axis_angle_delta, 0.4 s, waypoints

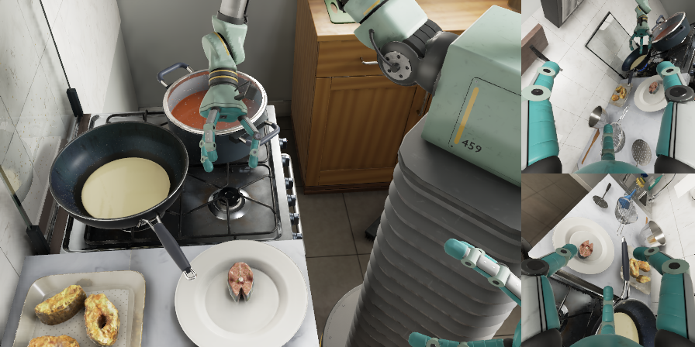R 347 -418 233, 64 58 -50, 72 -68 14, 88, tips 0 -58 147, 42 24 147, -42 25 147. L 437 55 411, 10 -99 -7, -94 -7 -32, 142, tips 0 82 147, 71 -41 147, -71 -41 147. Camera 837 97 960, -52 -44 -73, -65 76 0

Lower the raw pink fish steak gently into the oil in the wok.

right position: 5.1 9.0 -10.8; rotation: -0.94 0.12 0.33 25.1; gripper: 9.8; thumb: 0.0 0.0 -0.1; index: 0.7 0.4 0.0; middle: -0.7 0.3 0.0
left position: 0.1 0.0 0.0; rotation: -0.74 -0.65 -0.16 0.1
